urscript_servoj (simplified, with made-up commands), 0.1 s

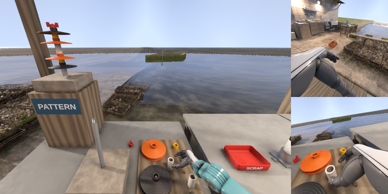R joints 12 38 -14 105 15 -40 89, 573 -298 59, 51 56 -65, 74 -67 0, 33, tips 15 14 124, 15 80 125, 6 43 74. L joints 8 139 21 138 -87 102 12, 379 423 417, 59 39 -70, 55 -83 0, 96, tips 15 12 123, 21 -106 124, 4 -106 125. Torso joints 246. Base. Head -16 23. Camera 182 -25 604, 89 -25 -39, -27 -96 0
right: servoj([0.2168, 0.6663, -0.2370, 1.8284, 0.2630, -0.6997, 1.5524])
right: rq_move(167)
right: set_thumb([0.015, 0.014, 0.124])
right: set_index([0.015, 0.080, 0.125])
right: set_middle([0.006, 0.043, 0.074])
left: servoj([0.1383, 2.4234, 0.3579, 2.4043, -1.5111, 1.7857, 0.2097])
left: rq_move(0)
left: set_thumb([0.015, 0.012, 0.123])
left: set_index([0.021, -0.106, 0.124])
left: set_middle([0.004, -0.106, 0.125])
set_torso([0.246])
set_base([0.000, 0.000, 0.0000])
set_head([-0.2778, 0.3989])

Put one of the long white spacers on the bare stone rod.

right: servoj([0.2812, 0.8146, -0.3418, 1.7731, 0.5086, -0.5692, 1.4305])
right: set_thumb([0.015, 0.013, 0.124])
set_base([0.000, 0.000, -0.0001])
set_head([-0.2760, 0.4001])
